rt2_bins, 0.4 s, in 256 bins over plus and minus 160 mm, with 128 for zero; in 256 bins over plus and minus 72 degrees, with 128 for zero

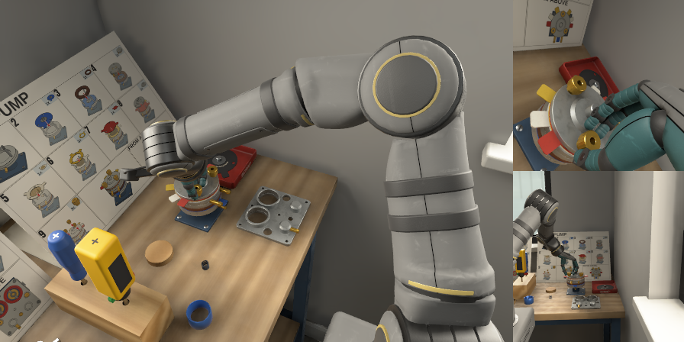R 478 -205 106, 0 0 -100, 32 -95 0, 21, tips 13 22 105, 20 55 105, 5 56 106. Base. Camera 143 204 638, 33 -64 -69, -90 -43 -3

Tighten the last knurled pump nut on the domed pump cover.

0 127 129 128 129 129 209 188 128 128 128 128 128 128 128 128 128 128 128 128
